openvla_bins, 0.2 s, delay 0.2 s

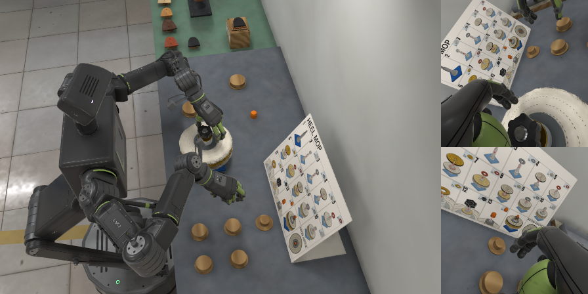R 19 160 1387, 5 58 81, 99 7 -11, 62, tips 15 8 124, 24 85 125, 6 85 125, -10 41 66, -21 39 59. L -40 -51 1536, 2 59 80, -79 -48 37, 74, tips 16 -1 124, 23 -90 126, 6 -89 126, -10 -40 66, -21 -39 59. Base. Camera 2182, -2 -60 -80

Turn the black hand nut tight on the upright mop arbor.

128 127 128 128 128 128 165 128 128 128 128 128 128 128 128 128 128 128 128 128 128 128 142 131 125 126 122 120 173 128 127 128 128 128 128 128 128 128 128 128 128 128 128 128 128 128 128
